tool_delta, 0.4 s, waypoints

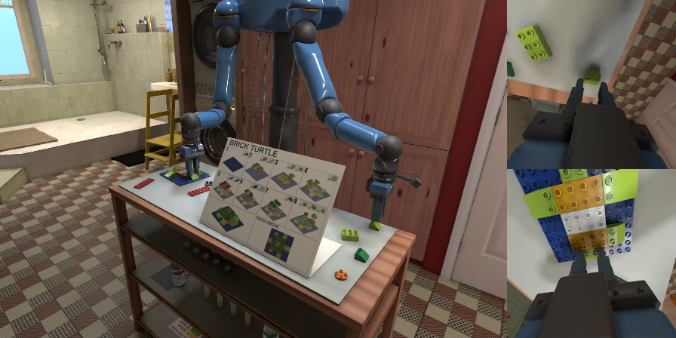R -263 508 1263, -1 100 0, 72 1 70, 24. L 400 497 874, 0 100 0, 58 0 82, 30. Base. Camera 554, 0 36 93, 100 0 0

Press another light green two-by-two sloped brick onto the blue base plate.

R503503518499499499489 L499498500500500500500 B500501500
